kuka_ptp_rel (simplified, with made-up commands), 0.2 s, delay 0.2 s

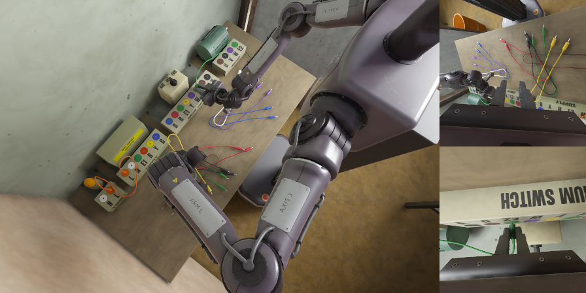R joints 55 -6 -128 57 1 -65 127, 538 74 894, 87 0 -49, 0 100 0, 11. L joints 25 105 -51 117 -54 31 98, 303 363 1103, -4 -50 -87, 19 85 -50, 24. Torso joints 929. Base. Camera 173 486 1939, 11 -23 -97, -81 -59 5

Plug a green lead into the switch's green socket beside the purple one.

R: PTP_REL {A1 -0.35, A2 -0.25, A3 -0.14, A4 -0.74, A5 0.15, A6 0.34, A7 -0.02}
R: GRIP(0.0)
L: PTP_REL {A1 -0.02, A2 -0.12, A3 0.13, A4 -0.08, A5 -0.16, A6 -0.01, A7 0.00}
